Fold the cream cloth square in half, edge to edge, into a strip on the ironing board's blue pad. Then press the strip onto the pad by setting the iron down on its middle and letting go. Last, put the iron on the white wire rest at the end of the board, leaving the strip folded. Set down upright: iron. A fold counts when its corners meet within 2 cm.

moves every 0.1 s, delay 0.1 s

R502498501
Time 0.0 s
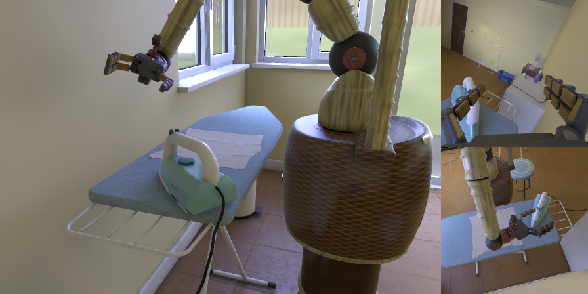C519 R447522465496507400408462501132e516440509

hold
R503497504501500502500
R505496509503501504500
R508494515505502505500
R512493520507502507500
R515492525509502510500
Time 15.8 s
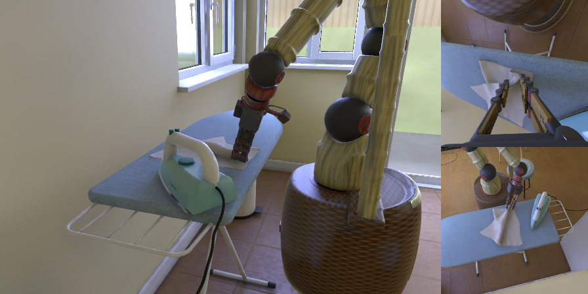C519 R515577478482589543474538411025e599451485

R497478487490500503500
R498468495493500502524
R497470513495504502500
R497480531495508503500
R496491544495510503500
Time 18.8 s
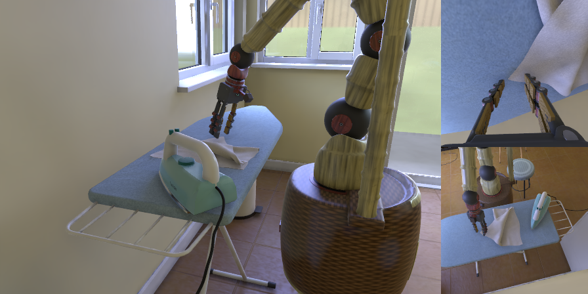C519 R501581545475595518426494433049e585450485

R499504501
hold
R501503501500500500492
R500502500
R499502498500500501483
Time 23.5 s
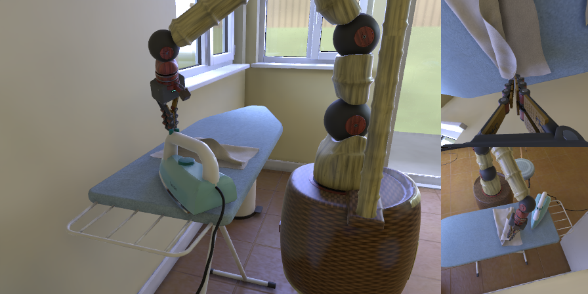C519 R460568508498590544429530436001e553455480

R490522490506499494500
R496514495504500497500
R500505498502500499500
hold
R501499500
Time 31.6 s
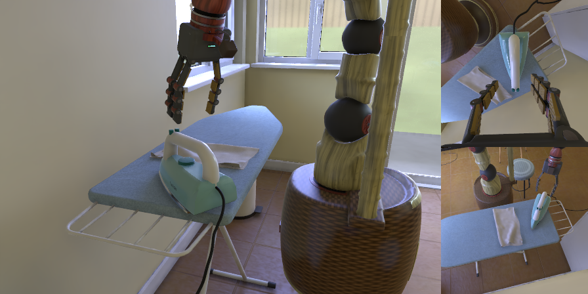C519 R487535430481595526419500442079e581447473

hold
hold
R500505502500500500486
R499511504
R496522508500500499500
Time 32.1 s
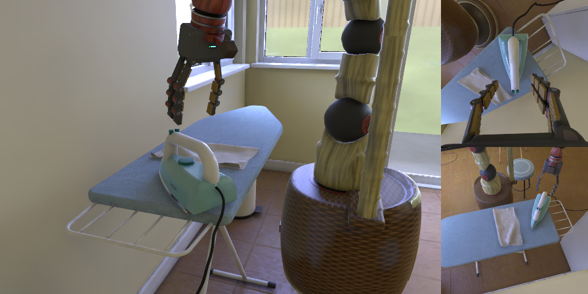C519 R487536429481595526419499442079e581447473

R495528510
R495530510
R496525509
R497521507
R497520507
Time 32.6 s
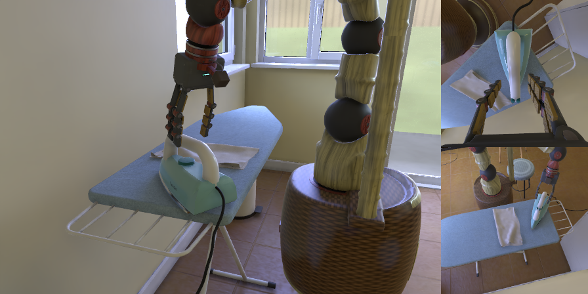C519 R484550433482595526419501442065e577448471

R498517506
R498512505
R500506503
R501501501
hold
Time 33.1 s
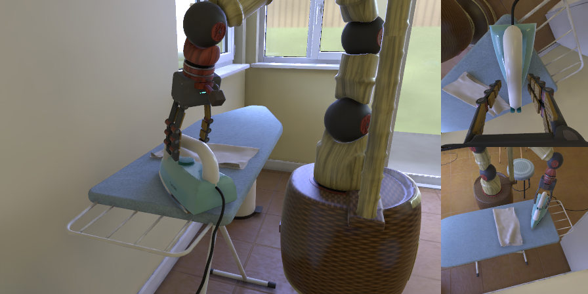C519 R482558436482595526419500442065e574450470

R501498500500500500460
R501498500500500500460
R501498501500500500460
R502498501
R502498501500500500460
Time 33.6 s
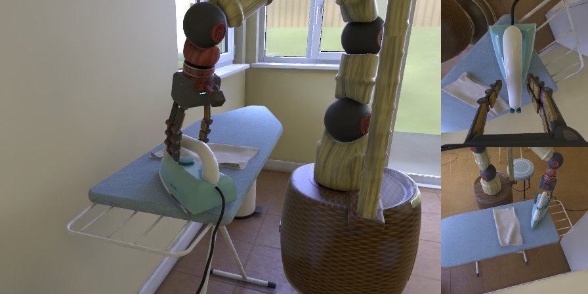C519 R482558436482595526419501442059e574450470

R502498500500500500460
R501498500500500500460
R501499501500500500466
hold
hold
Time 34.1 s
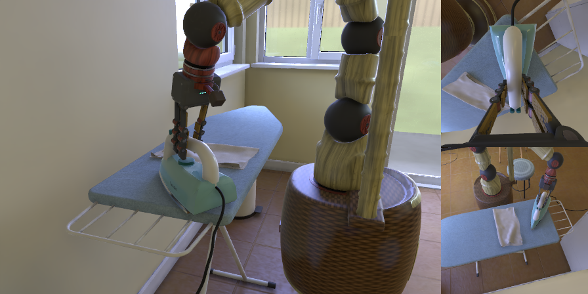C519 R482558436482595526419501442028e574450470

hold
hold
R501494501
R501489501
R501477502
R501466503500500502500
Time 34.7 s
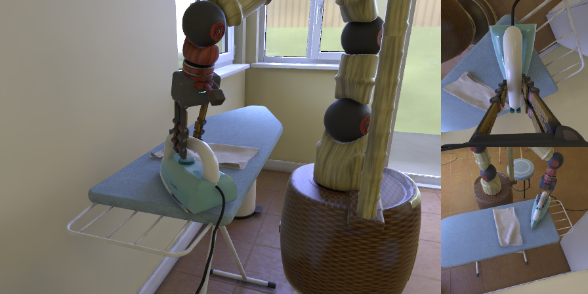C519 R482557436483595526419502442028e574450470

R503458508
R504462516500499501500
R505472524500494501500
R505484530500489501500
R507490538500487501500
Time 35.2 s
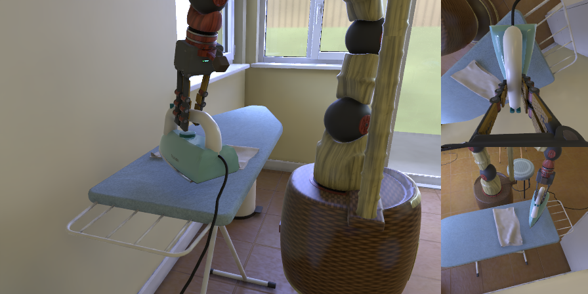C519 R483543444480595524422500437028e582447476

R508492545501487500500
R509494549501487500500
R509495550501487500500
R509495549501488500500
R509494549502488501500
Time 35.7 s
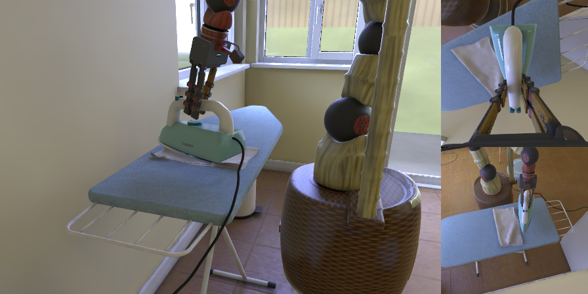C519 R486542468475595517441499420028e599447483

R509494549502487501500
R509494548501487500500
R507496541501487500500
R506499533501488501500
R505504526502491501500
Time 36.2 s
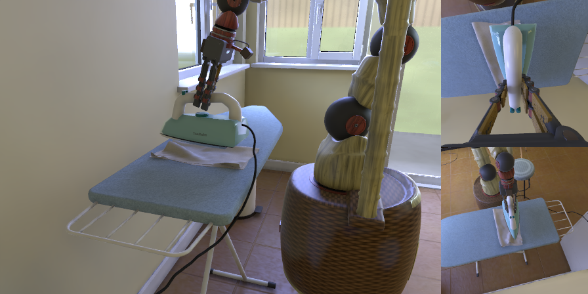C519 R490542491471595511462499408028e610448481

R505509521
R504516515
R503519509500500500500
R503515504
R503508501
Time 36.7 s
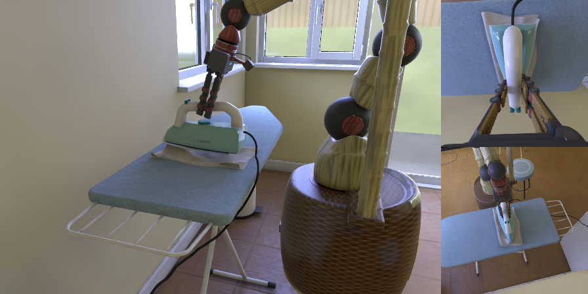C519 R491552499470595510467500406028e608448479

R502500500
R502497500
hold
hold
hold
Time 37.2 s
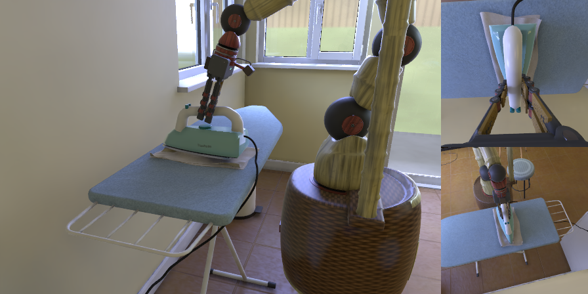C519 R491554499470595510467500406028e607449479

hold
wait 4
R502497501
R502499501
R502500500
R502499500
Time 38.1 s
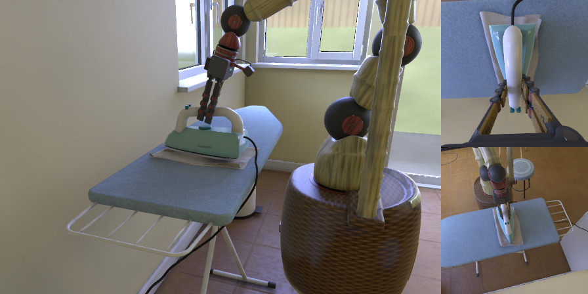C519 R491555499470595510467500406028e607449479

R502499500
R502500501
R502500501
R502500500
R502500500
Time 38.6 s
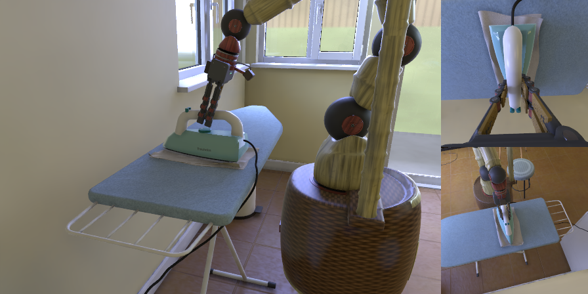C519 R491557499470595510467500406028e606449479

R502495501500500500500
R501495501
hold
hold
R502495500
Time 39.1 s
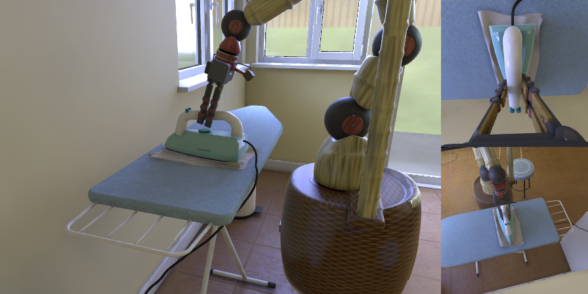C519 R491557499470595511467500406028e606449479

hold
R501499500500500500538
hold
hold
R502499501499499499500
R502500501
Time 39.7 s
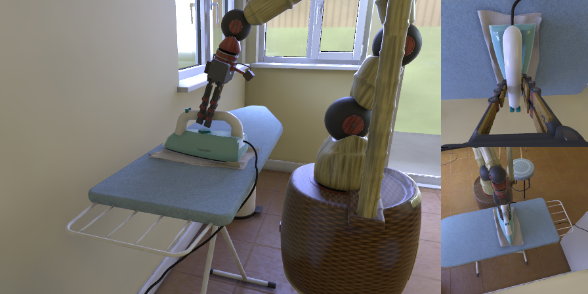C519 R491557499469595511467500406036e606449479

R501499501500500500500
hold
R502499500
R502498500500500500515
R503494500
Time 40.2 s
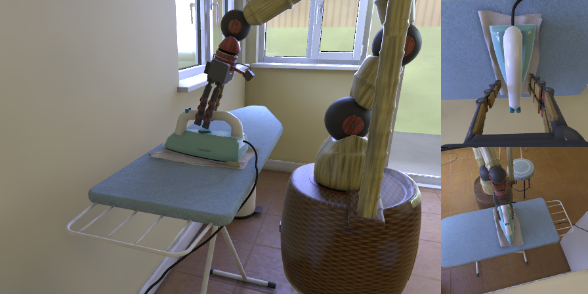C519 R491557499470595510467500406066e605449479

R505488500
R508477498
R512467497
R513461497
R513461497
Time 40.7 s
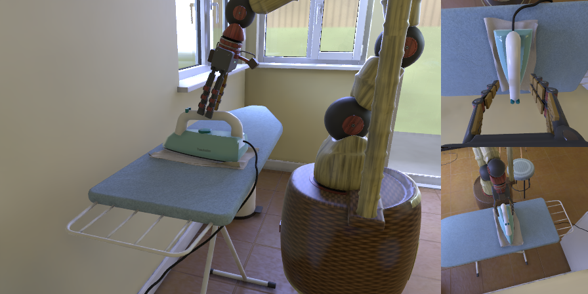C519 R494547498470595510467500406078e612449478

R509469498
R506480499
R503490500
hold
hold
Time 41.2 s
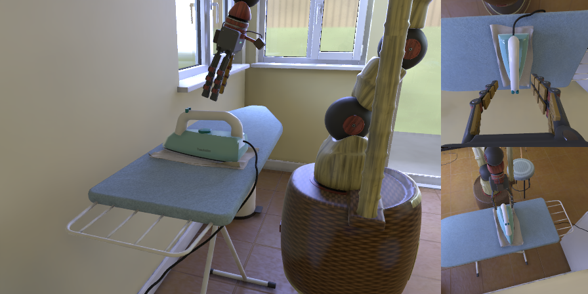C519 R498536497470595510467500406080e619450478

R502499501
R502499501500500500486
R500503501
R498508502
R494518503500501500500
R492526504
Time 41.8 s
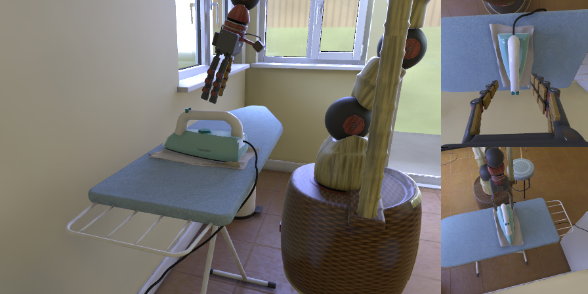C519 R497539497470595510467500406077e618449478

R491527504
R493524504
R495520503
R496519503
R496516503
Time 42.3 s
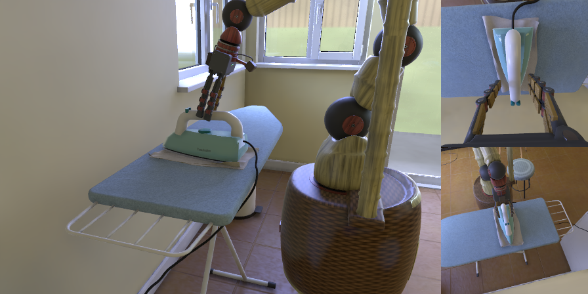C519 R492552499471595511466500406066e609449479

R497512502
R499506501
hold
hold
R501498501500501500460
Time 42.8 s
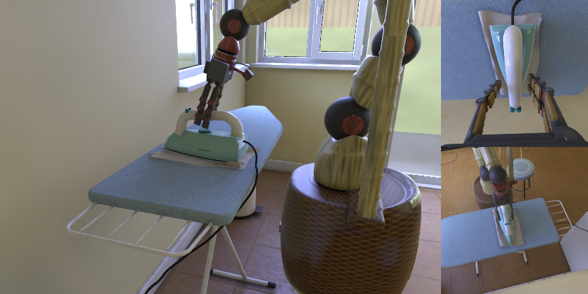C519 R491557500470595511466500406066e605449479

R501499501500501500460
R501499500500500500460
hold
R501498501500500500460
R501498501499500500460
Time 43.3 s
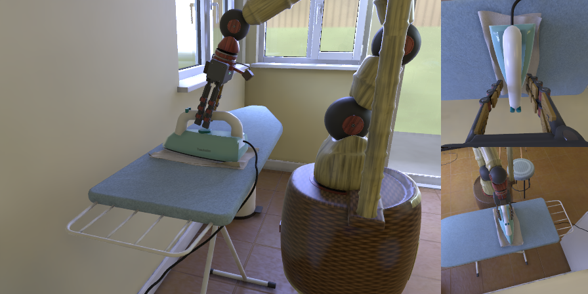C519 R491557499471595511466500406053e605449479

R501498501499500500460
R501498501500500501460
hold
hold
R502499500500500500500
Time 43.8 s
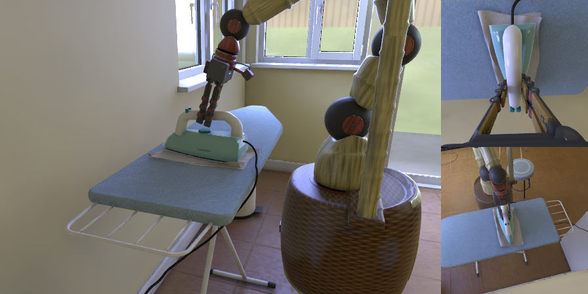C519 R491557500470595511466500406028e605449479

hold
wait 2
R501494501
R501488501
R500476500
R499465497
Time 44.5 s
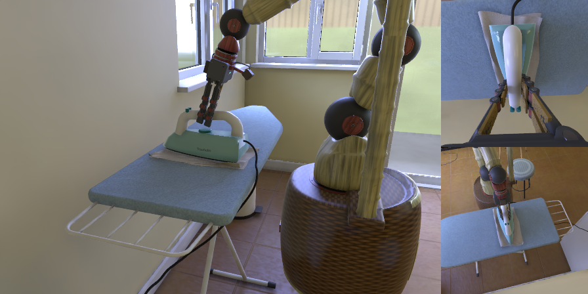C519 R491557500471595511466500406028e605449479

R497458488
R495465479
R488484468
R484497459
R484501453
